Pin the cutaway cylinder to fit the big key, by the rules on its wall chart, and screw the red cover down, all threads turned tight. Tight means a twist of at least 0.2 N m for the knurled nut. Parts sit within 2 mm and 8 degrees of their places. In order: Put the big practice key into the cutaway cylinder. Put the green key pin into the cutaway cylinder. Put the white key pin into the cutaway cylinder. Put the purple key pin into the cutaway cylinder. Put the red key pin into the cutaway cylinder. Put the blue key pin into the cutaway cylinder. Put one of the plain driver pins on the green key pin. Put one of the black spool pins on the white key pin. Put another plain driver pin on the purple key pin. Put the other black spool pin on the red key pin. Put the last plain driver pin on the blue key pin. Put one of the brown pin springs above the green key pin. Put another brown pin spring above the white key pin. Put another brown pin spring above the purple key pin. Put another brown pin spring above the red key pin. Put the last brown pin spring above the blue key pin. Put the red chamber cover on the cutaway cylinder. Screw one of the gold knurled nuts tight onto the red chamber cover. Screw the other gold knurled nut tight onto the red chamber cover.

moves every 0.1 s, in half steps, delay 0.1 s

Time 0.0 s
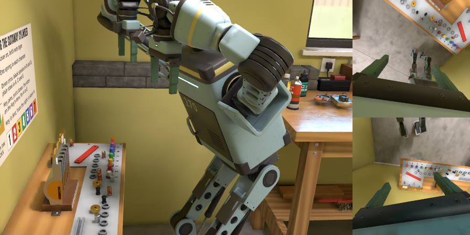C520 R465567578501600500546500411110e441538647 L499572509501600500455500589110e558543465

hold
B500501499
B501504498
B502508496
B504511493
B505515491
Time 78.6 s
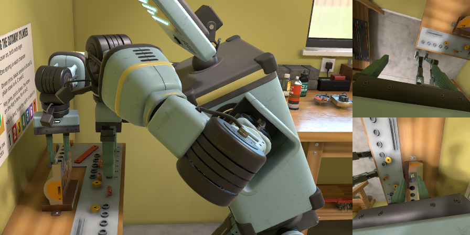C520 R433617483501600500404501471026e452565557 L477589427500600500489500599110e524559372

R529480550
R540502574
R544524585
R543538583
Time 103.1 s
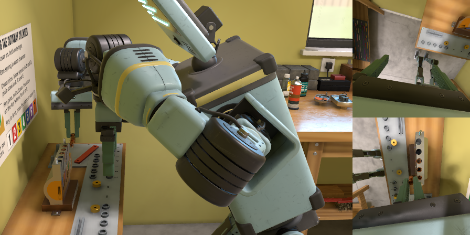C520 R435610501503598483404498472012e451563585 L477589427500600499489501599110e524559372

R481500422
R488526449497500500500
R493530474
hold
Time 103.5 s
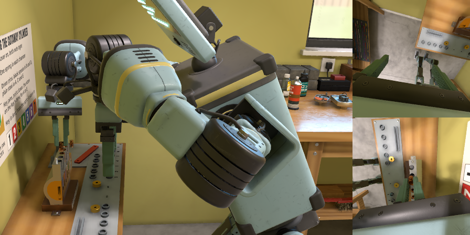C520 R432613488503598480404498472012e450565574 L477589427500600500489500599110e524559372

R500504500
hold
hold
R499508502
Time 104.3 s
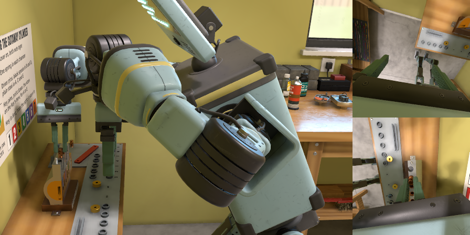C520 R432615489503599485404498471012e450565571 L477589427500600500489500599110e524559372

R500506497524500502500
R500506497519500503500
R501504498513500503500
R501502498
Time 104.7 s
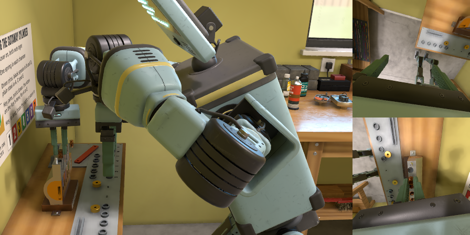C520 R432617488501600499404501471012e451563563 L477589427500600500489500599110e524559372

hold
hold
R500500500500500500514
hold
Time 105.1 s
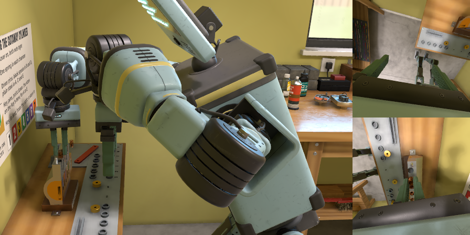C520 R432617488501600500404501471020e451563562 L477589427500600500489500599110e524559372

R500500500
hold
R499498502
R497478513
R494460532
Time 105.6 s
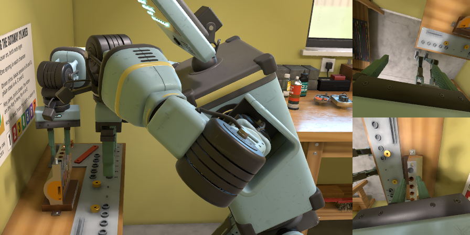C520 R432616488501600500404501471026e452562563 L477589427500600500489500599110e524559372

R489464561
R483482587
R480500600
R480510603
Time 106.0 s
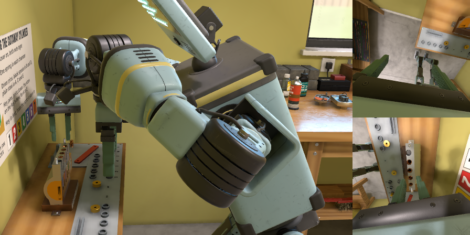C520 R429610503501600500404500471026e452561579 L477589427500600500489500599110e524559372

R480518603e510508589
R478522601
R481526598
R481532598
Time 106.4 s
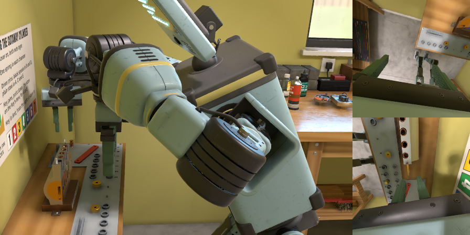C520 R424614525501600499404500471026e454564599 L477589427500600500489500599110e524559372

R479532597
R481534596
R481536596e530518567
R481538596
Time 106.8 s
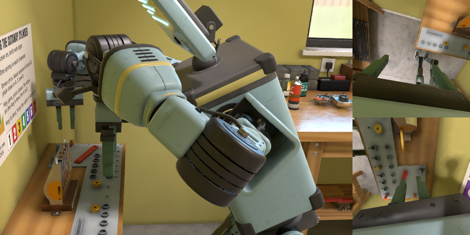C520 R420622547501600500404501471026e460569614 L477589427500600500489500599110e524559372

R482540594
R482544594
R482548591
R482552584
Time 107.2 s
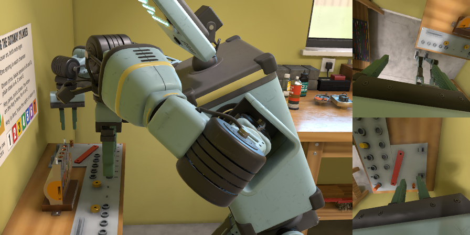C520 R416631567501600500404501471026e467575626 L477589427500600500489500599110e524559372

R486554567
R491548545
R495530522
hold
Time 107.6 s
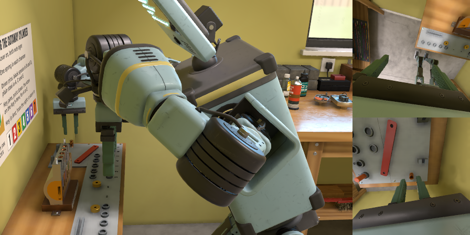C520 R413641580501600500404501471026e471580631 L477589427500600500489500599110e524559372

hold
hold
hold
R500518500503500500500e498500499
R501534498e495506496
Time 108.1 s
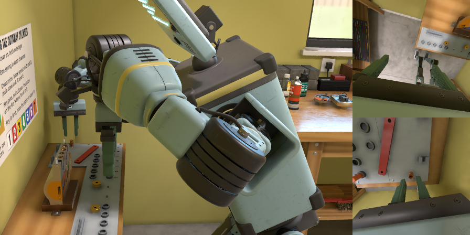C520 R413642580501600500404501471026e470580630 L477589427500600500489500599110e524559372

R501536498e497510497
R498526499
R500514500
hold
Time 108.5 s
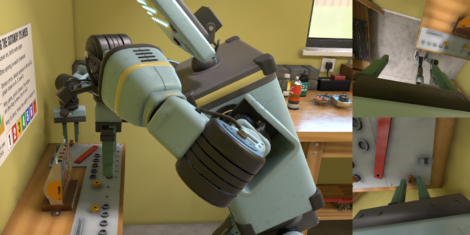C520 R413649580501600501404501471026e470581630 L477589427500600500489500599110e524559372

hold
R500500500
R500502500500502500474
hold
R500500500500500500500
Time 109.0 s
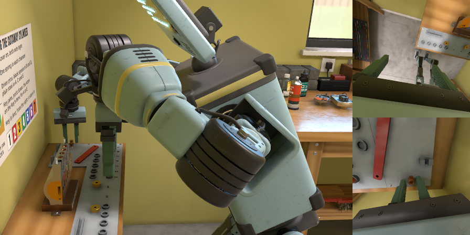C520 R413649580501600501404501472016e470581630 L477589427500600500489500599110e524560372

hold
R500496500
R501478496
R503456487
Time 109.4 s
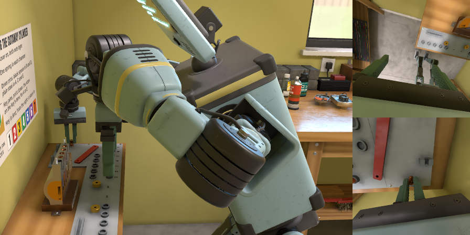C520 R413649580501600501404501471012e470581630 L477589427500600500489500599110e524560372

R508438462497500500500
R512432435
R515432419496500499500
R516438412496500499500e472468459
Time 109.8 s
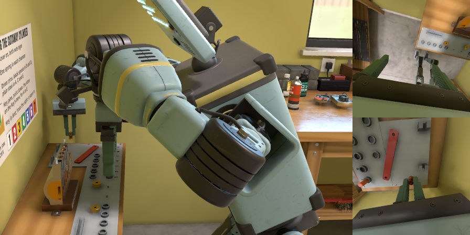C520 R415635570501600500404500471012e467576626 L477589427500600500489501599110e524559372

R517442408494500498500e473468457
R520446407494500498500e471468450
R519448404493500499500
R518448403492500501500
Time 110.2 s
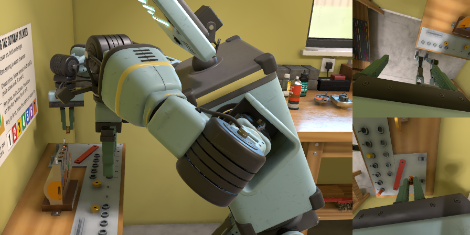C520 R419623550502600495404500472012e461569615 L477589427500600499489501599110e524559372

R519454404491500498500
R518454403491500498500
R519456402493500499500
R519460399493500499500
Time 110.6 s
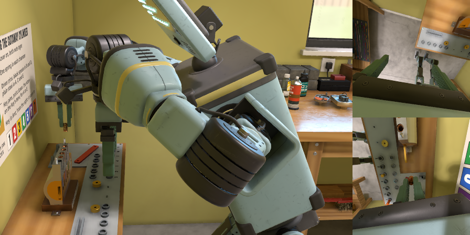C520 R423612529502599489404499472012e455565601 L477589427500600499489501599110e524559372

R520464397493500499500e486474429
R520468397493500499500
R521474396493500499500
R520486394493500499500
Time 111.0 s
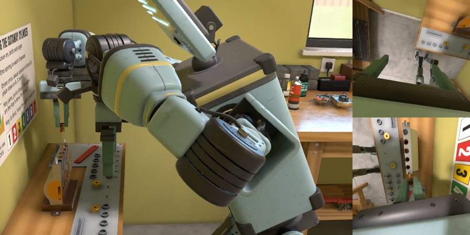C520 R428605506503599485404499472012e452560584 L477589427500600499489501599110e524559372

R519504396494500501500
R519524404494500501500
R514544433
R507552467
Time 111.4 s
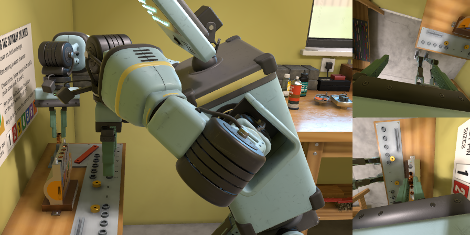C520 R432607485504598481404498472012e451562568 L477589427500600500489500599110e524559372

R500536490
R500512497
R500502500
hold
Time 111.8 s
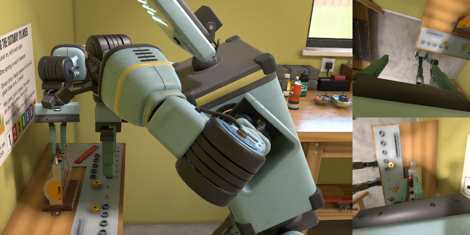C520 R432613482503598480404498472012e451565567 L477589427500600500489501599110e524559372

hold
R499506502
R500512500
R502512501507500501500
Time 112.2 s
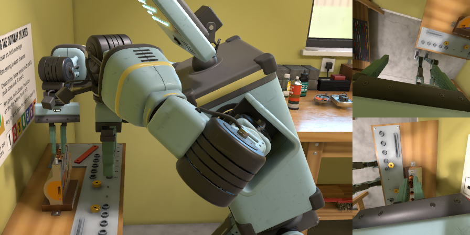C520 R432614482504598480404498472012e450565567 L477589427500600500489500599110e524559372

R500508503516500503500
R498504499520500504500
R500504497523500504500
R500506497519500503500
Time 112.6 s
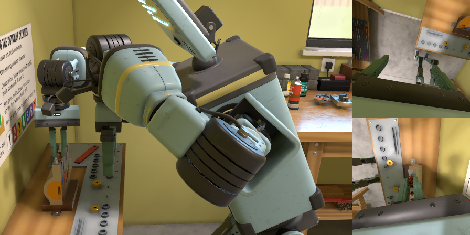C520 R432616482502600492404500472012e452563560 L477589427500600500489500599110e524559372

R500504497514500501500
hold
hold
R502502501
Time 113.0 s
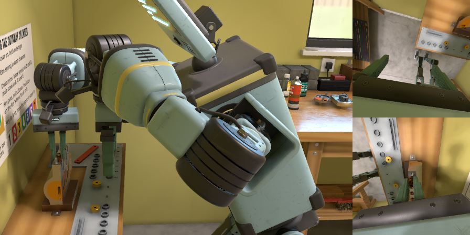C520 R432616482501600501404501472012e453563556 L477589427500600500489500599110e524559372

hold
R500500500
R498500499500500500518
hold
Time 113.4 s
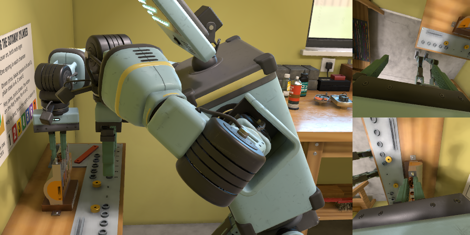C520 R432617482501600500404501472013e453563556 L477589427500600500489500599110e524559372

R500500500
hold
R501498506
R500486526500504500500e500484526
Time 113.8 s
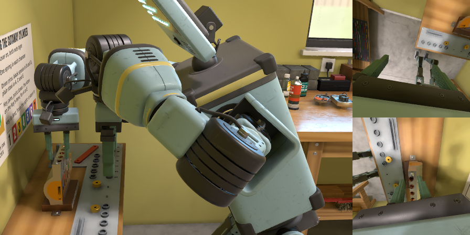C520 R432617482501600501404501471030e453563556 L477589427500600500489500599110e524559372

R499476551500508500500e498476550
R501476581500514500500
R498482602500522500500
R499492611500530500500
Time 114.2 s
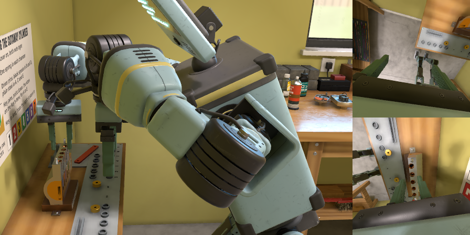C520 R432612495501600501402501479030e452559573 L477589427500600500489500599110e524559372

R499498611500534500500
R499504611500534497500
R499508614500534497500e523502604
R498516612501532498500e529502600
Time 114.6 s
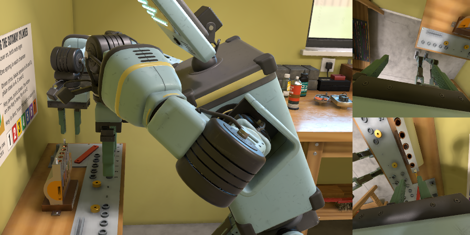C520 R432612520501600500400501504030e455559596 L477589427500600500489500599110e524559372

R499522608500530500500
R500532607501524498500
R498538602501516498500
R498552597
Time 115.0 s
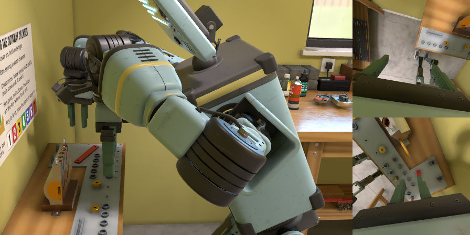C520 R432618543501600500403501524030e463563616 L477589427500600500489500599110e524559372

R500566588
R500580572502500501500e530538551
R498590556e522536533
R499586533e510534519
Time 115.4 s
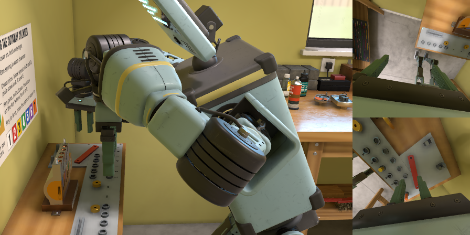C520 R432633561501600500403501526030e470572628 L477589427500600500489500599110e524559372

R500572516
R501542506
hold
R498500499
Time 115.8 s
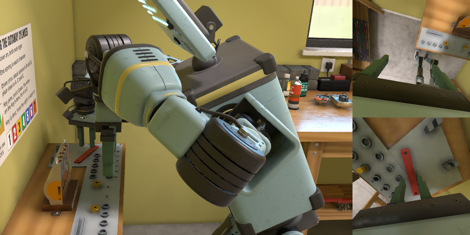C520 R432646564501600500403501526030e470576629 L477589427500600500489500599110e524559372

hold
R500504500
R500518500
R498532499498500499500
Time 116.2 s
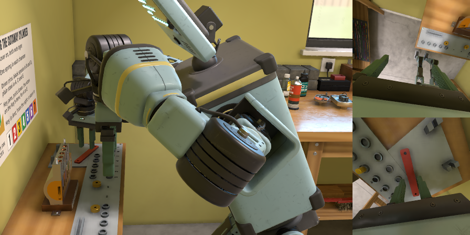C520 R432647564501600500403501526030e470577629 L477589427500600500489500599110e524559372

R498534499
R498528499500500500500
R500516500
hold
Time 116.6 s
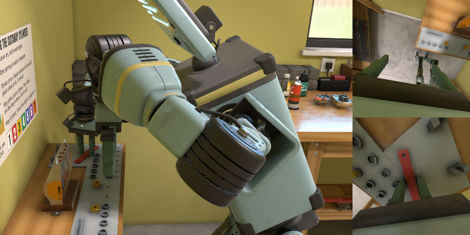C520 R431653564501600500403501526030e469579628 L477589427500600500489500599110e524559372

hold
R500500500500500500470
hold
hold
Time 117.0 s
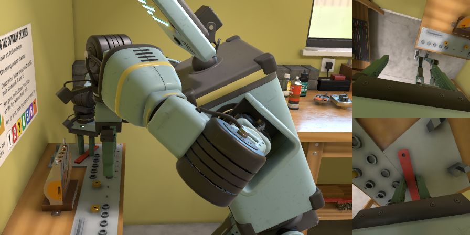C520 R431653564501600500403501526021e469579628 L477589427500600500489500599110e524559372

hold
R500486500
R501462498
R501434493500498500500
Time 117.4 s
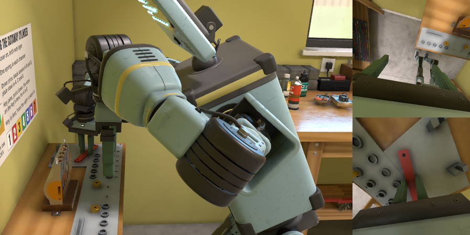C520 R431649564501600500403501526021e469578629 L477589427500600500489500599110e524559372

R500410482500494500500e496458489
R500402466500490500500e488450480
R500404450500488500500
R500414435501486498500
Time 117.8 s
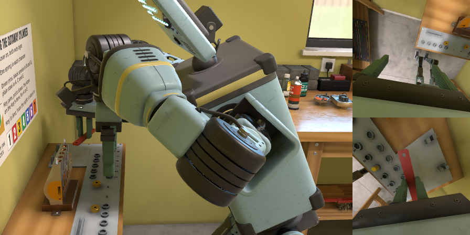C520 R431629557501600500402501520021e467569625 L477589427500600500489500599110e524559372

R500424422501484498500
R497434412500484500500
R497444407499484502500e467466424
R499454403498484499500e469466415
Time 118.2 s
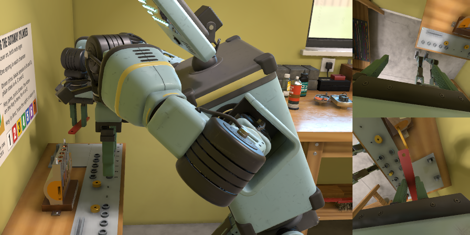C520 R431615539501600501400501508021e460561610 L477589427500600499489501599110e524559372

R500462396498484499500
R498472392499484502500
R498482392499486502500
R497488394500486500500
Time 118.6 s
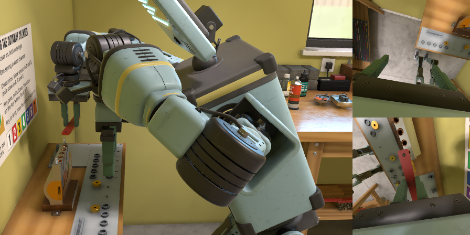C520 R431608516502600500400502496021e454557589 L477589427500600499489501599110e524559372

R498498392500488500500
R498514405499490502500e494504410
R499530429e496510432
R499530457499498502500e498512459
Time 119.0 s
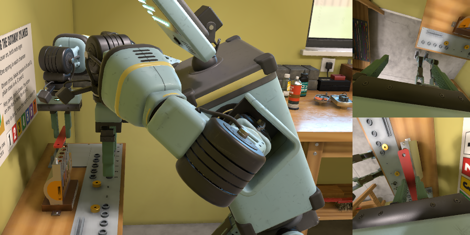C520 R430611496502600501401502489021e452558569 L477589427500600500489500599110e524559372

R498516483
hold
hold
hold
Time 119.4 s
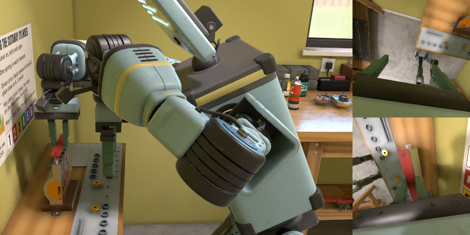C520 R430613493501600500401501489021e452559567 L477589427500600500489500599110e524559372

R502506501
R500512503500498500500
R500514503
R500514500
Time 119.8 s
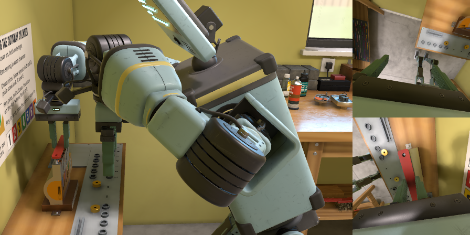C520 R430615494501600500401501488021e452560568 L477589427500600500489500599110e524559372

R500516500
R500516500
R500514500
R500512500
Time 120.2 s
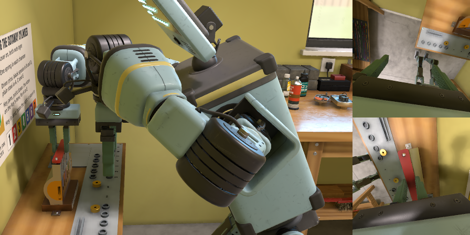C520 R430618494501600500401501488021e451561568 L477589427500600500489500599110e524559372

hold
hold
R500502500500500500519
hold
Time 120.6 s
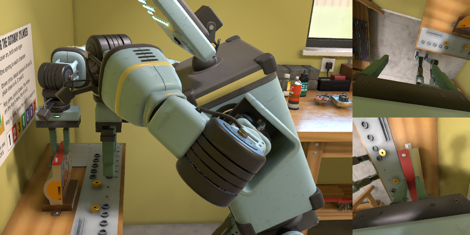C520 R430619494501600500401501488022e451562568 L477589427500600500489500599110e524559372

hold
hold
R500496500
R504474498500498500500
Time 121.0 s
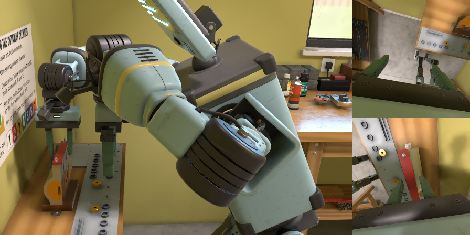C520 R430619494501600500401501488040e451562568 L477589427500600500489500599110e524559372

R511454493500492500500
R533460478500474500500
R556484463501452498500
R564508457500432500500
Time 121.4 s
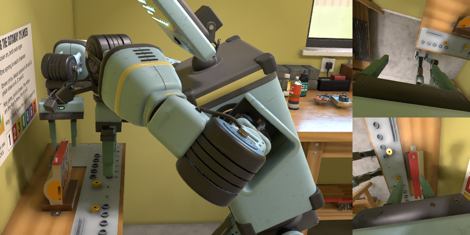C520 R437612489502600500405502469040e453559565 L477589427500600500489500599110e524559372

R561530457500422500500
R556544463500420500500
R550550468500420500500e497528472
R541556472500418500500e499530473
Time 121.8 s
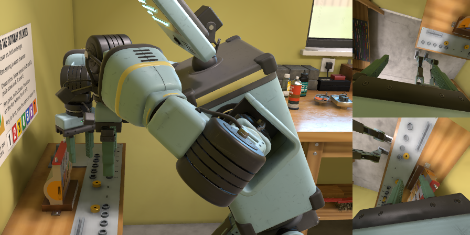C520 R450620481501600500440501420040e452564558 L477589427500600500489500599110e524559372

R536564475500418500500e498536475
R531578481498420499500e495546481
R523584485498424499500
R515578492500442500500
